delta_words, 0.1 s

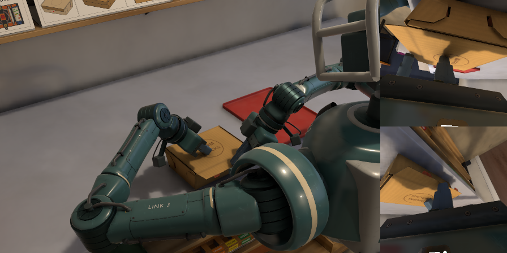R 119 714 933, -55 83 -8, 15 0 -99, 0. L 43 711 978, 59 71 39, -55 0 84, 0. Base. Camera 789, 0 55 84, 100 0 0

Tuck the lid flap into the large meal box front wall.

R left 1 down 14 tipaway 0 open 1 L down 4 tipaway 0 B500500500
